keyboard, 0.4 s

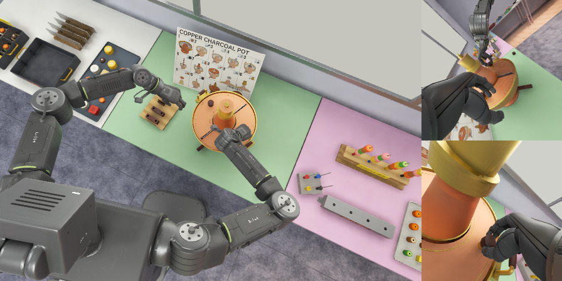R 121 1038 306, 0 100 0, 76 0 65, 20, tips 13 24 104, 20 56 105, 6 56 105, -8 36 47, -18 35 42. L -149 964 412, 9 100 -3, -95 9 30, 37, tips 13 -15 104, 20 -64 105, 6 -65 105, -8 -33 55, -18 -33 50. Base. Camera 1228, 0 96 26, 100 0 0

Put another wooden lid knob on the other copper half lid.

R> r2 w1 q8 z5 thumb -2 -11 2 index 1 11 2 middle 0 5 1 L> x1
